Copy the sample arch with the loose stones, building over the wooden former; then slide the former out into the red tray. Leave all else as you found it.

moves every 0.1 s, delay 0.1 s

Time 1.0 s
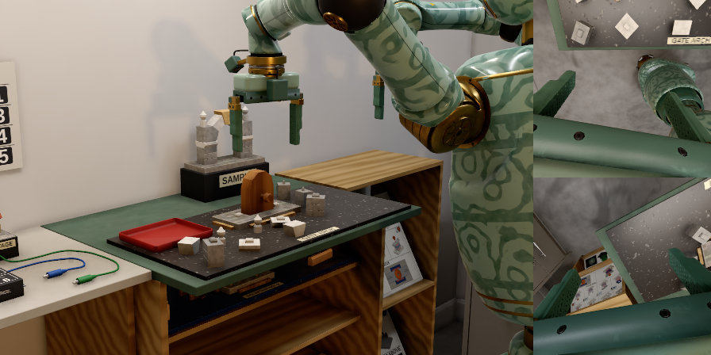C513 R577564658501600499416500446110e645511681 L502563573500600499585501553110e531499508

hold
B500500503
B501501510
B502503520
L500500499 B502504531
R499500499 B502505541
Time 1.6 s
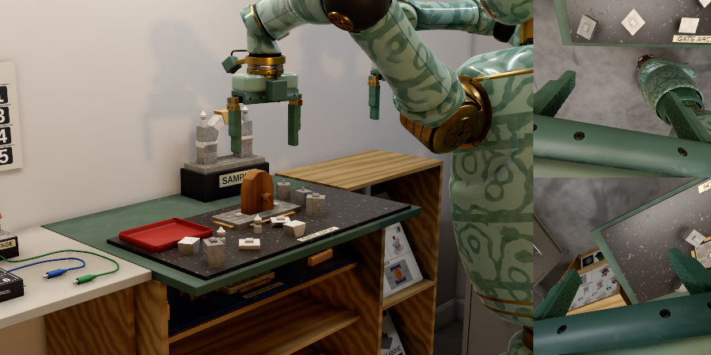C513 R574564657501600499417500444110e641511681 L501563570499600499583501556110e532499505

B503507550
R501499499 B504508559
B505508566
B505509572
B505510577
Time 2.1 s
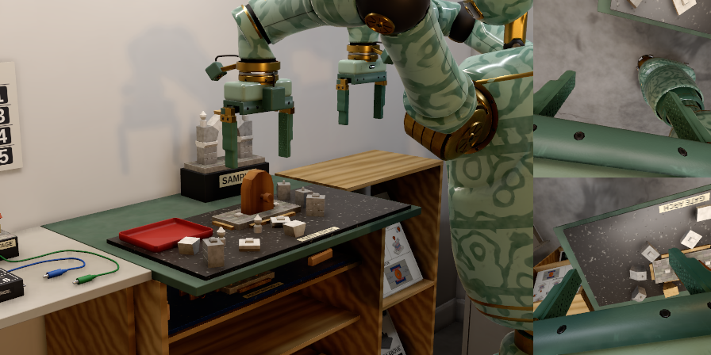C513 R551564640501600500431500427110e615511679 L499563539500600499569501572110e541499486

B505511581
B505511583
B505511583
B505511583
B505511581
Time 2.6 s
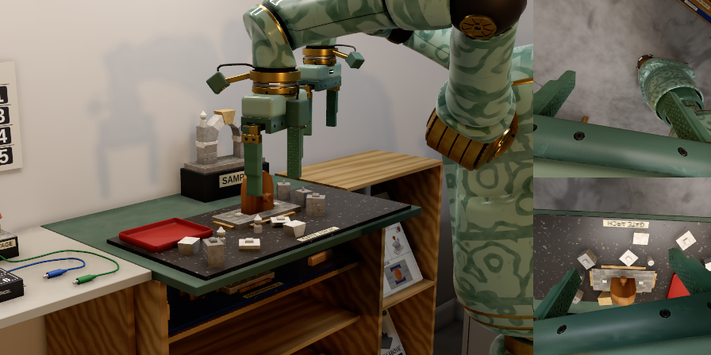C513 R527564610501600500455501410110e577511667 L506563498500600499545501589110e562499460

B505510577
B504509572
B504508566
B504508558
B503507550
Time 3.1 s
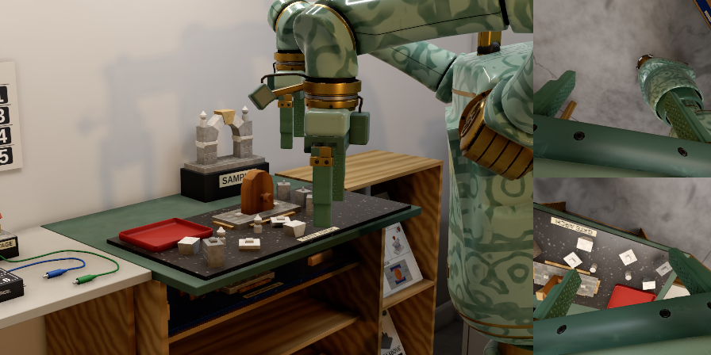C513 R513564579501600500480501402110e546511646 L523563465500600500520500598110e588499443

B503505541
B502504531
B501503520
B501501510
hold
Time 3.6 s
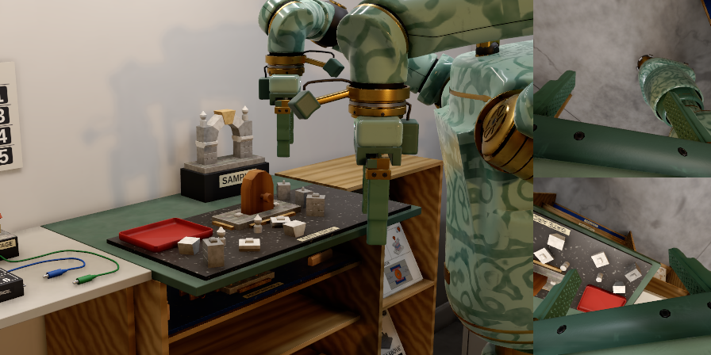C513 R510564564501600501492501400110e533511632 L533563453500600499509500600110e602499437

hold
hold
hold
hold
hold
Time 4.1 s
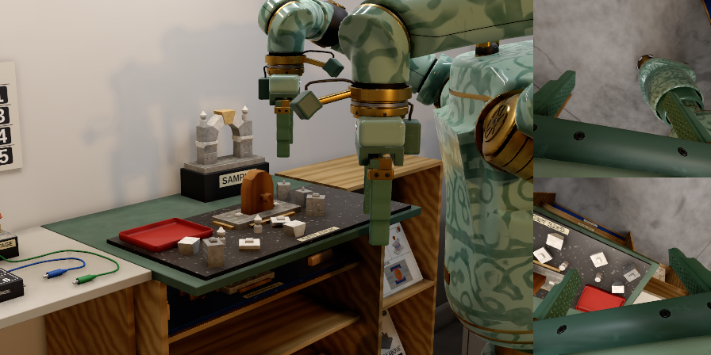C513 R510564563501600500492500400110e533511632 L533563452500600499508501600110e603499437

R502502507500508500460
R504505515500517500460
R506509524500526500460
R507511528500531500469
R507512531500534500500
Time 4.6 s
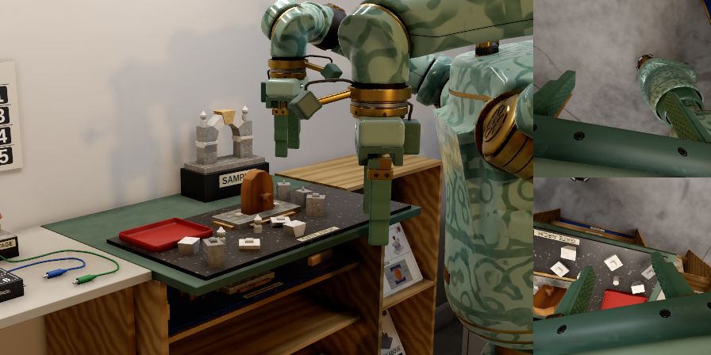C513 R512567570501600500465501406068e533513638 L533563452500600499508501600110e603499437

R507513531499535500500
R508513532499536500500
R508513532500536500500
R508513532501536499500
R507513532500536499500
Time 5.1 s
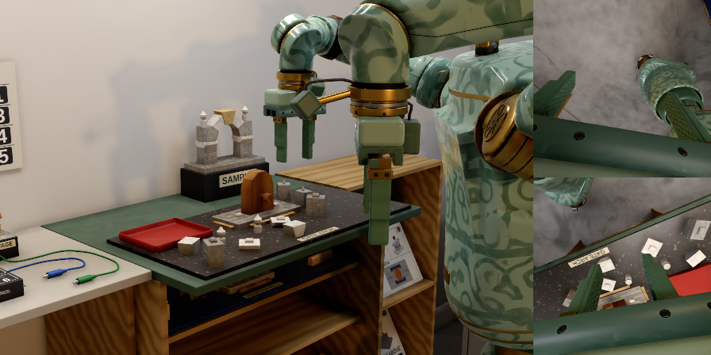C513 R516574587500600499416500446050e538519654 L533563452500600499508501600110e603499437

R508513532500536500500
R508513532500536500500
R508513532500536500500
R507513532500535500500
R508514532500536500500
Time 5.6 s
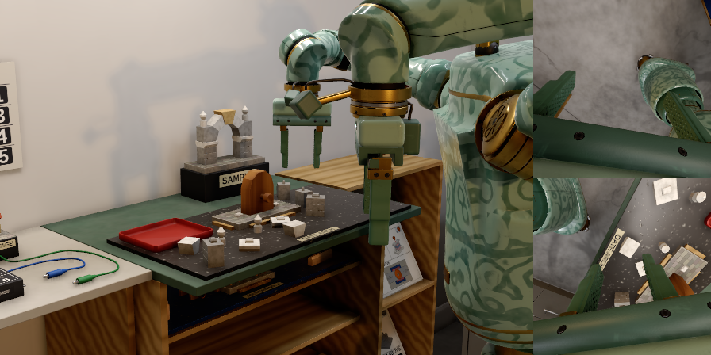C513 R520581603500600499400500508050e546526670 L533563452500600499508500600110e603499437

R508513532501536500500
R508513532501536499500
R507513532500536500500
R508513532500536500500
R508513532500535500500
